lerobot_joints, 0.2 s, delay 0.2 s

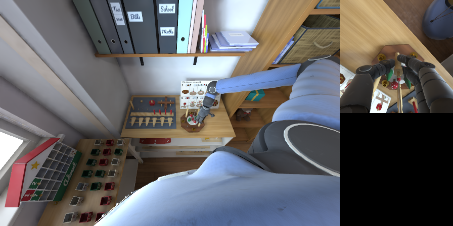R joints 75 72 -111 111 -58 -17 18, 527 -516 120, -1 -1 -100, -29 96 0, 2, tips 0 -14 177, 15 11 178, -15 11 178. Torso joints 932. Base. Head -23 53. Camera 124 -39 979, 55 -23 -80, -39 -92 0
{"j1.pos": 74.5, "j2.pos": 72.1, "j3.pos": -111.2, "j4.pos": 110.9, "j5.pos": -58.0, "j6.pos": -16.9, "j7.pos": 18.1, "grip.pos": 1, "thumb_x.pos": 0.0, "thumb_y.pos": -13.8, "thumb_z.pos": 176.6, "index_x.pos": 15.2, "index_y.pos": 10.7, "index_z.pos": 177.7, "middle_x.pos": -15.2, "middle_y.pos": 10.7, "middle_z.pos": 178.0, "t1.pos": 932.1, "forward.pos": 0.0, "left.pos": 0.0, "turn_left.pos": 0.0, "pan.pos": -23.1, "tilt.pos": 53.1}

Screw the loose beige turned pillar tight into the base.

{"j1.pos": 72.7, "j2.pos": 72.4, "j3.pos": -109.0, "j4.pos": 111.1, "j5.pos": -58.7, "j6.pos": -17.2, "j7.pos": 63.8, "grip.pos": 0, "thumb_x.pos": 0.0, "thumb_y.pos": 7.6, "thumb_z.pos": 165.8, "index_x.pos": 15.2, "index_y.pos": -4.1, "index_z.pos": 170.9, "middle_x.pos": -15.2, "middle_y.pos": -5.7, "middle_z.pos": 170.5, "t1.pos": 932.4, "forward.pos": 0.0, "left.pos": 0.0, "turn_left.pos": 0.0, "pan.pos": -23.0, "tilt.pos": 53.0}
